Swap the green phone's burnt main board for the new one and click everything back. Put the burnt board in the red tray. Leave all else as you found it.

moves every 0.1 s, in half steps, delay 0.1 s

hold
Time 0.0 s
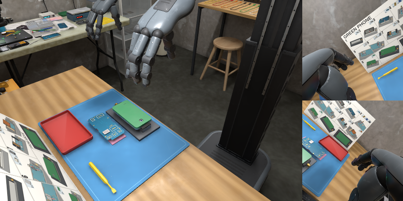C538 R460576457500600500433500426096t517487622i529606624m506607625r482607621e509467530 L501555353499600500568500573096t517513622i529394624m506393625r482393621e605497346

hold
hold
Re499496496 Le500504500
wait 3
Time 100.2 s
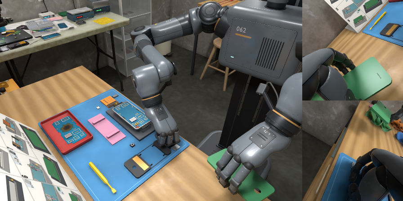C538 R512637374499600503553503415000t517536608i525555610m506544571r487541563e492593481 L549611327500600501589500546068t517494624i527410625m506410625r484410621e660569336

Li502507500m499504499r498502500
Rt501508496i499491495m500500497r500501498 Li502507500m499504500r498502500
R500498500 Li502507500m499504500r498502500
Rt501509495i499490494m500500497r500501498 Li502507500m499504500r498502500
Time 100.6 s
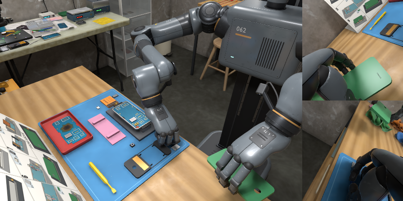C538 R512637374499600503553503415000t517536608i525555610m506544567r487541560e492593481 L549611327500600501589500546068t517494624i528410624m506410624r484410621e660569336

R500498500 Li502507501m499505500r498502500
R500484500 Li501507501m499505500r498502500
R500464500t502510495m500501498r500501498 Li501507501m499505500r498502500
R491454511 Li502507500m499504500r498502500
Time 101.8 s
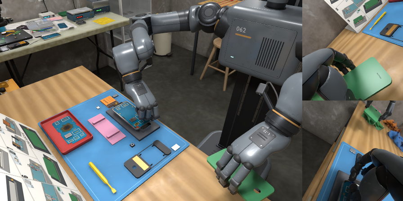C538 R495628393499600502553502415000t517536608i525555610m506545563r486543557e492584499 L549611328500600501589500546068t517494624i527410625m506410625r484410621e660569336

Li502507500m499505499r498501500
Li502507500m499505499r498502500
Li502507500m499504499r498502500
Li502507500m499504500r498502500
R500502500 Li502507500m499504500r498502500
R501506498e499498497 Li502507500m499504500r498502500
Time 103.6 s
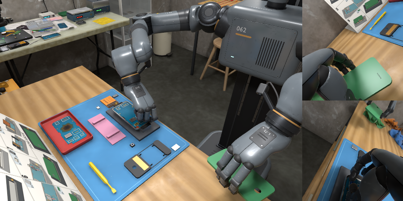C538 R495630393499600501553502415000t517536608i525555610m506545563r486543557e492584499 L549611328500600501589500546068t517494624i527410625m506410625r484410621e660569336

R499498502t500498500i500502500 Li502507500m499504499r498502500
R497492498t500497500i500503500 Li502507500m499504499r498502500
R495480490t500496500i500504500 Li502507500m499504499r498502500
R486478468t500498500i500504500m500499505r500498504 Li502507500m499504500r498502500
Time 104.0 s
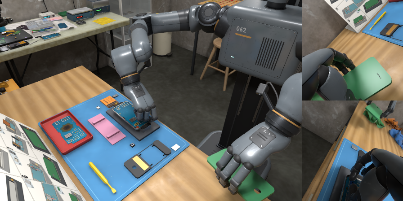C538 R494629392499600502553502415001t517533607i525558610m506545563r486543557e491584498 L549611328500600501589500546068t517494624i527410625m506410624r484410621e660569336

R473484440m500500506r500498506 Li502507500m499504500r498502500
R463494422i500501499m500500506r500498507 Li501507500m499504500r498502500
R458500414m500500506r500499506 Li501507501m499505500r498502500
R463512422m500499505r500500504 Li501507501m499505500r498502500
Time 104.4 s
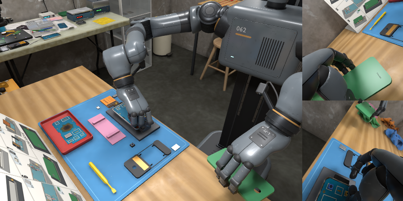C538 R488626379499600502553502415004t517532607i525561609m506545570r487540563e490587481 L549611327500600500589500546068t517494624i528410624m506410624r484410621e660569336

R472528439 Li501507501m499505500r498502500
R482536464499500502500m500500502 Li501507500m499504500r498502500
R492534486 Li502507500m499504500r498502500
R498522496 Li502507500m499504500r498502500
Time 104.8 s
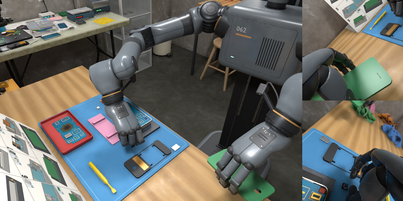C538 R483632368499600503553503415004t517532607i525561609m506544574r487540566e491590471 L549611327500600500589500546068t517494624i527410625m506410625r484410621e660569336

Li502507501m499505500r498502500
Li502507501m499505500r498502500
Li501507501m499505500r498502500
Li502507500m499504500r498502500
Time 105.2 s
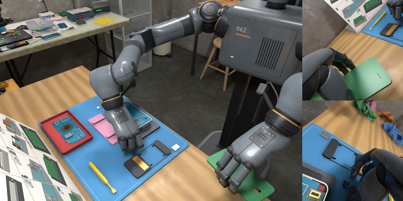C538 R483634368499600502553503415004t517532607i525561609m506544575r487540566e492591471 L549611327500600501589500546068t517494624i527410625m506410625r484410621e660569336

R499490502t500501500i500499500 Li502507500m499504500r498502500
R499474502t501504498i500496498m500500498r500500499 Li502507500m499504500r498502501
R507462516t500502500i500499500m500499500r500500501e491476515 Li502507500m499505499r498502501
R518456536t501504499i500496499m500500498r500500499e490476543 Li502507500m499505499r498502500
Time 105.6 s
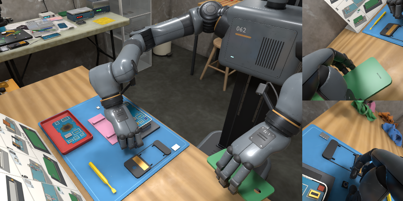C538 R483632368499600502553503415002t517533607i525559608m506544574r487540566e491590471 L549611327500600501589500546068t517494624i527410625m506410625r484410621e660569336

R527468560t500500501i500500501m500500501r500500501 Li502507500m499504499r498501500
R532484578t501503499i500496499m500500499r500500498 Li502507500m499504500r498501500
R534498579t499498501i500502501m500500502r500500501 Li502507500m499504500r498501500
R532504571m500500501 Li502507500m499504500r498501500
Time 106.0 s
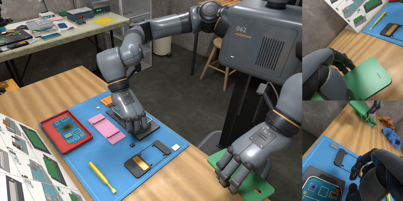C538 R488625379498600502553502415000t518536607i525557608m506544574r487540566e490586485 L549611327500600501589500546068t517494624i528410625m506410624r484410621e660569336

R525508555 Li501507501m499505500r498501500
R516510535t500499500 Li501507501m499505500r498502500
R509510517 Li501507501m499505500r498502500
Li501507500m499505500r498502500
